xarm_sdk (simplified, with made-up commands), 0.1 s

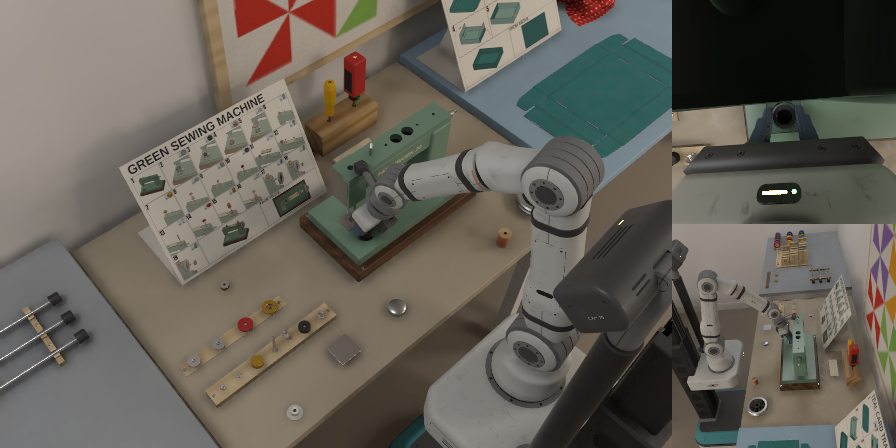R 501 52 861, 36 -1 -93, -1 -100 0, 32. Base. Camera -146 721 2079, 45 -41 -79, -67 -75 0
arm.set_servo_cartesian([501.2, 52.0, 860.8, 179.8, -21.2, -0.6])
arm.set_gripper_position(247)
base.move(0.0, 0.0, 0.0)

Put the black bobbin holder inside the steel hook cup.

arm.set_servo_cartesian([500.6, 51.3, 857.6, 179.8, -21.2, -0.6])
arm.set_gripper_position(0)
